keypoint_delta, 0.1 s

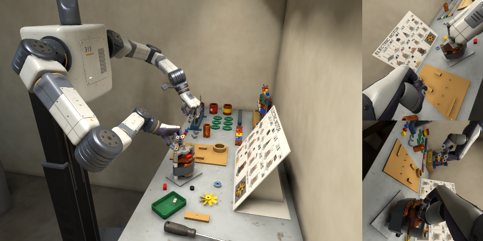R -11 524 912, 51 78 -35, 64 -7 76, 0, tips 15 36 125, 16 57 126, 6 45 63, -10 43 56, -22 41 51. L 38 477 1119, -2 100 1, -72 -2 69, 0, tips 21 -44 81, 18 -47 124, 6 -44 75, -10 -40 66, -22 -39 59. Base. Camera 644, 0 39 92, 100 1 0

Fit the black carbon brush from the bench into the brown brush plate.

R500501500498501497503500504t499497500i499503500r500500500l500500500 L501500500t500500500i500500500m500500500r500500500l500500500 B500500500
